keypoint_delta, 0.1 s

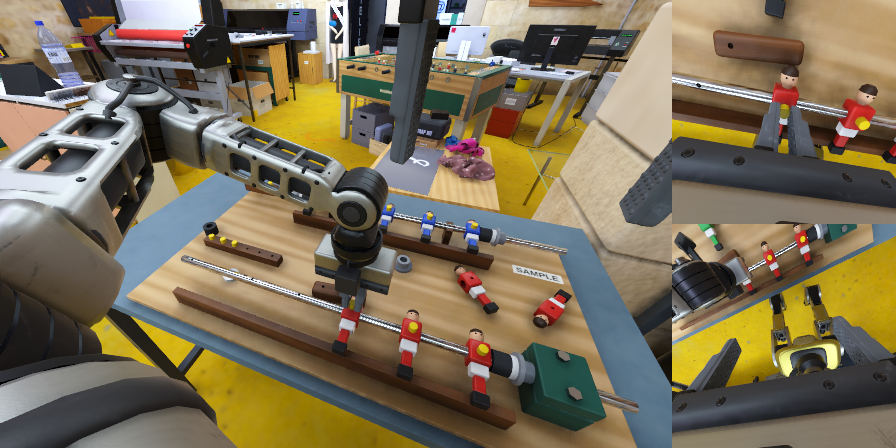R 96 65 134, 0 100 0, 84 0 -54, 110. L 28 381 260, 0 100 0, 94 0 -35, 11. Base. Head 33 39. Camera 482, 0 63 78, 100 0 0

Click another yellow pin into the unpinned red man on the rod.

R500500500 L499514500489501504510501496 B500500500 E500499
